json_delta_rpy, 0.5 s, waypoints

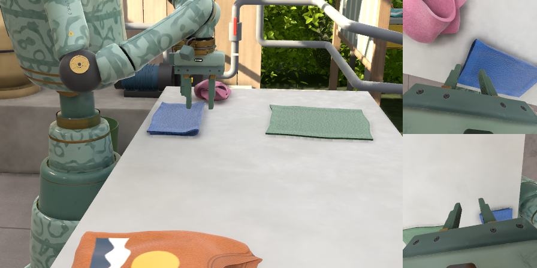R 378 -259 923, 1 -1 -100, -100 2 -1, 41. L 297 113 856, 0 -10 -99, 17 -98 10, 42. Base. Camera 482 -1472 1269, -8 94 -33, 100 8 0

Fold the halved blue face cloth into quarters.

{"right": {"position": {"x": 0.1, "y": -0.1, "z": -0.1}}, "left": {"position": {"x": -1.4, "y": 0.2, "z": -29.6}, "rotation": {"roll": -1.6, "pitch": -0.7, "yaw": -11.0}}, "base": {"forward": 0.0, "left": 0.2, "turn_left": 0.0}}
